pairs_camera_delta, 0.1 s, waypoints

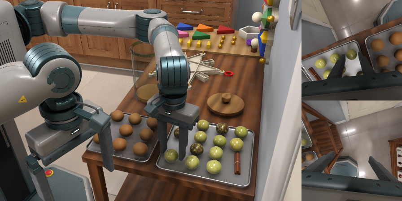R -136 168 600, 5 83 56, -67 44 -60, 128. L 62 144 853, 4 82 56, -85 -27 45, 47. Base. Camera 636, -5 -82 -56

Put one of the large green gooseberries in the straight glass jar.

R: position x=+0 y=-1 z=+0 rotation rx=-0.1 ry=-0.3 rz=-0.2 | L: position x=+0 y=+1 z=+1 rotation rx=-0.1 ry=+0.4 rz=-0.5 | base forward=+0 left=+0 turn_left=+0.0
